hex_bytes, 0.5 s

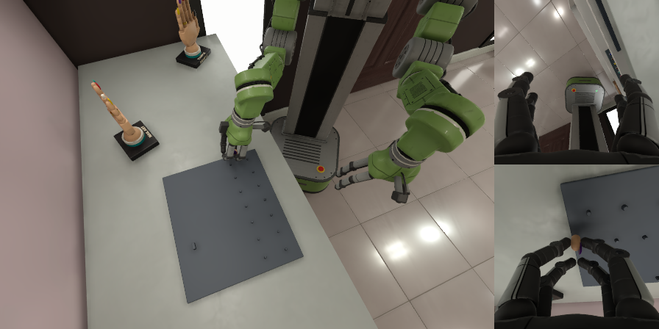R -60 595 373, -28 96 -6, 23 0 -97, 12, tips 19 -15 147, 18 13 147, -18 9 147, -18 -9 147. L 306 537 232, 0 100 0, -97 0 24, 126, tips 18 74 147, 18 -74 147, -18 -74 147, -18 74 147. Base. Camera 638, -1 87 48, 100 1 0

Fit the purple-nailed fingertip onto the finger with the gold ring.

58A71C6D07758D8397FFF8008AC7B08006F577C8007137768008E7777800800800800800800000800800800800800800800800800800800800800800800
